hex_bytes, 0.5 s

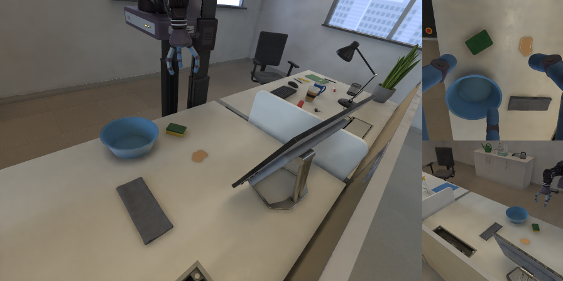R -79 304 837, 13 99 -3, 28 -7 -96, 95, tips 0 -56 147, 48 28 147, -48 28 147. Camera 653, 9 63 77, 99 -14 0

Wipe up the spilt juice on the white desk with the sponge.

7B27D2A7A8057F780053A800800800800800800800800800
